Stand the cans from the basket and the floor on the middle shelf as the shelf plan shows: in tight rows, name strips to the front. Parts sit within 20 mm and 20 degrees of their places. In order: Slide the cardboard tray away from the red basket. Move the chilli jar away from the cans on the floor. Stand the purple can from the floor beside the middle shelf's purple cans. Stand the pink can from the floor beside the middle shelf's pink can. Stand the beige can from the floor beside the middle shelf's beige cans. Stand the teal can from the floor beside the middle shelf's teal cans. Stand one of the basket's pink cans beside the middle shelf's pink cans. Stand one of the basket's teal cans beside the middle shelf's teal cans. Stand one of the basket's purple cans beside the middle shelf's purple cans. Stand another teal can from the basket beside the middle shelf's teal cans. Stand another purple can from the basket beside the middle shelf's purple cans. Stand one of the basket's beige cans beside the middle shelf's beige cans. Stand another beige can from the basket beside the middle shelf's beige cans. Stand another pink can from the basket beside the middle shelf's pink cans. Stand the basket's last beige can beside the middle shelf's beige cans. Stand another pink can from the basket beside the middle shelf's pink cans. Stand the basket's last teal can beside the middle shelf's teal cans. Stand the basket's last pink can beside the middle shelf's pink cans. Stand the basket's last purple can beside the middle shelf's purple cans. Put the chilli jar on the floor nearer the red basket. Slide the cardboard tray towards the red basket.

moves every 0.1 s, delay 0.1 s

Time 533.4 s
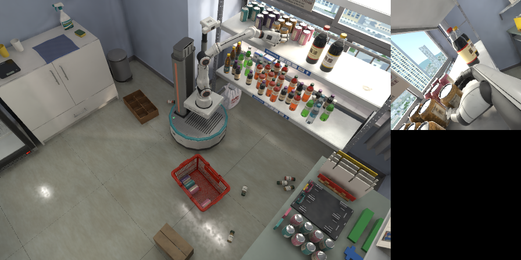C553 R682789713572527565567500426060t521526676i533607678m509607678r486561579l469560572e522821673

R499498500501492500500
R500498500500492500500
R500498500500492500500
R500498501500492500500
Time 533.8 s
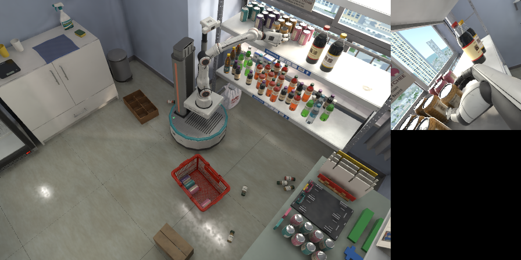C553 R682789714563527573576500435060t521526676i533607678m509607678r486561579l469560572e523821674

R500498501500492499500
R501498501501492499500
R501498501501491500500
R501498502500490500500
